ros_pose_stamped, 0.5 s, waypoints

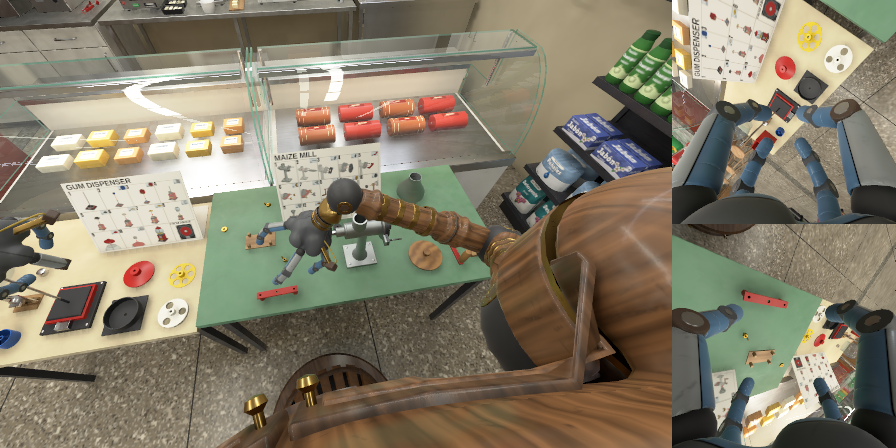R 477 -7 229, 9 57 -82, 53 67 52, 154, tips 0 -86 179, 87 0 179, 0 87 179, -87 0 179. L 564 519 385, 37 21 -91, -35 -87 -34, 56, tips 0 38 179, 37 0 179, 0 -38 179, -37 0 179. Base. Camera 103 -22 900, 53 -19 -82, -34 -94 0
right_pose: {position: {x: 0.4773, y: -0.0074, z: 0.2290}, orientation: {x: -0.277, y: -0.912, z: -0.300, w: 0.041}}
right_gripper: {position: 0.1535}
right_thumb: {thumb_x: 0.0000, thumb_y: -0.0863, thumb_z: 0.1790}
right_index: {index_x: 0.0868, index_y: 0.0004, index_z: 0.1790}
right_middle: {middle_x: -0.0004, middle_y: 0.0868, middle_z: 0.1793}
right_ring: {ring_x: -0.0867, ring_y: -0.0001, ring_z: 0.1794}
left_pose: {position: {x: 0.5643, y: 0.5189, z: 0.3845}, orientation: {x: -0.954, y: 0.205, z: -0.161, w: 0.144}}
left_gripper: {position: 0.0558}
left_thumb: {thumb_x: 0.0000, thumb_y: 0.0379, thumb_z: 0.1786}
left_index: {index_x: 0.0375, index_y: 0.0000, index_z: 0.1789}
left_middle: {middle_x: 0.0000, middle_y: -0.0375, middle_z: 0.1790}
left_ring: {ring_x: -0.0375, ring_y: 0.0000, ring_z: 0.1790}
base: {forward: 0.0000, left: 0.0000, turn_left: 0.000}

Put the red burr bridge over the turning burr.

right_pose: {position: {x: 0.4628, y: 0.0569, z: 0.1159}, orientation: {x: -0.124, y: -0.990, z: -0.062, w: -0.009}}
right_thumb: {thumb_x: 0.0000, thumb_y: -0.0865, thumb_z: 0.1790}
right_index: {index_x: 0.0870, index_y: 0.0004, index_z: 0.1789}
right_middle: {middle_x: -0.0004, middle_y: 0.0871, middle_z: 0.1793}
right_ring: {ring_x: -0.0870, ring_y: -0.0001, ring_z: 0.1794}
left_pose: {position: {x: 0.5641, y: 0.5192, z: 0.3845}, orientation: {x: -0.954, y: 0.206, z: -0.162, w: 0.144}}
left_gripper: {position: 0.0561}
left_thumb: {thumb_x: 0.0000, thumb_y: 0.0377, thumb_z: 0.1786}
left_index: {index_x: 0.0379, index_y: 0.0000, index_z: 0.1791}
left_middle: {middle_x: 0.0000, middle_y: -0.0379, middle_z: 0.1791}
left_ring: {ring_x: -0.0379, ring_y: 0.0000, ring_z: 0.1791}
